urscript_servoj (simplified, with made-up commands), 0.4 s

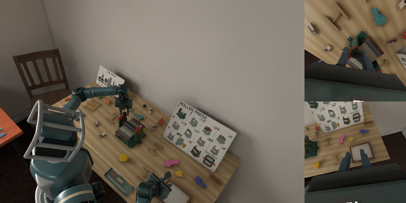R joints 90 80 -67 128 -96 69 30, 452 -274 271, 65 25 -72, 36 -93 -1, 30. L joints 79 60 -65 98 -93 105 93, 466 331 163, 1 -1 -100, 84 -55 1, 36. Torso joints 359. Base. Camera 125 -671 1298, 35 63 -69, 90 -44 5
right: servoj([1.5767, 1.4019, -1.1706, 2.2348, -1.6802, 1.2039, 0.5226])
right: rq_move(187)
left: servoj([1.3728, 1.0432, -1.1284, 1.7075, -1.6292, 1.8395, 1.6260])
left: rq_move(172)
set_torso([0.359])
set_base([0.000, 0.000, 0.0000])

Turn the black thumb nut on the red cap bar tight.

left: servoj([1.3699, 1.0386, -1.1239, 1.7033, -1.6308, 1.8461, 1.8170])
left: rq_move(204)
